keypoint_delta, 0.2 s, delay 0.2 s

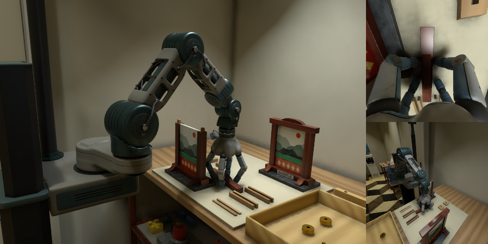R 160 449 1051, 0 100 0, 94 0 -35, 62, tips 0 -40 157, 40 0 158, 0 41 157, -41 0 158. Camera 482, 0 22 97, 100 -1 0

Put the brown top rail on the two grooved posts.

R500500500523500491476500509t500512499i487500499m500488499r513500499
